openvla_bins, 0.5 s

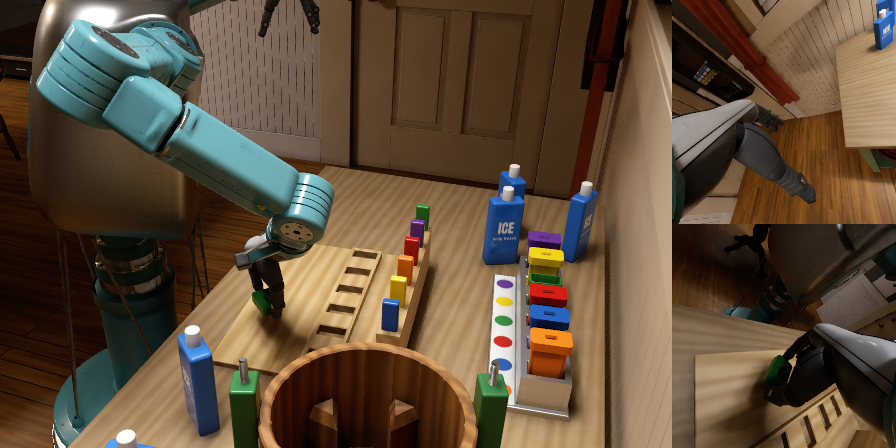R -101 112 985, 0 88 48, -46 -42 78, 28, tips 15 16 124, 16 74 125, 6 44 68. L -103 -425 1458, 0 88 48, -96 14 -26, 96, tips 15 12 123, 21 -106 124, 4 -106 125. Base. Camera 628, 0 -88 -48

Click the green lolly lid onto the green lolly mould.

177 96 110 127 189 161 34 128 129 128 128 128 128 128 128 126 128 128 128 128 128 128 255 128 128 128 128 128 128 128 128 128 128 128 128
